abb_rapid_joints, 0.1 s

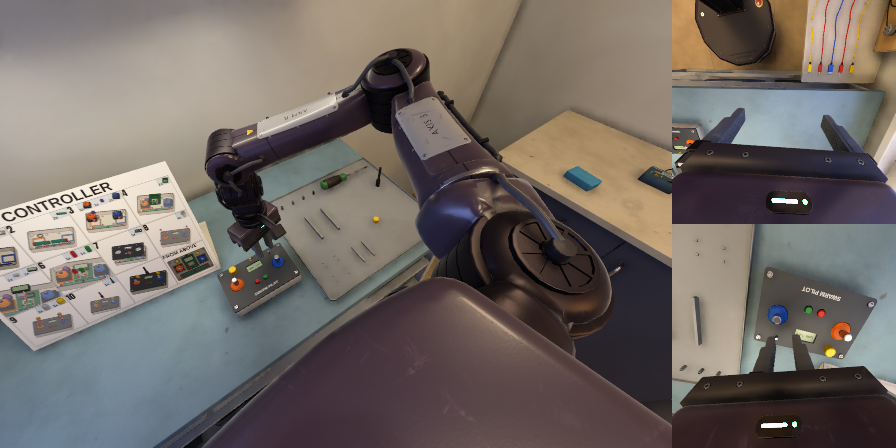R joints 96 39 -113 96 -70 3 137, 493 -191 87, 0 0 -100, -16 99 0, 24. L joints 150 67 -140 137 -81 19 137, 337 279 232, 0 0 -100, 24 97 0, 110. Torso joints 766. Base. Head -46 52. Camera 108 -53 651, 43 -45 -78, -72 -70 0
T_ROB_R: MoveAbsJ [96.2,39.1,-112.9,95.6,-70.4,2.8,137.1], vmax, fine, tool0;
T_ROB_R: g_MoveTo 23.6;
T_ROB_L: MoveAbsJ [150.0,67.4,-139.7,136.6,-80.9,19.0,137.3], vmax, fine, tool0;
T_ROB_L: g_MoveTo 110.0;
Set_torso [766.2];
Set_base [0.0,0.0,0.0];
Set_head [-45.8,51.6];

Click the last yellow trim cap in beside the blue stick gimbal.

T_ROB_R: MoveAbsJ [96.7,49.7,-113.8,100.2,-70.9,0.9,138.0], vmax, fine, tool0;
T_ROB_R: g_MoveTo 28.6;
T_ROB_L: MoveAbsJ [149.7,67.5,-140.0,136.5,-80.8,18.6,137.1], vmax, fine, tool0;
Set_torso [767.6];
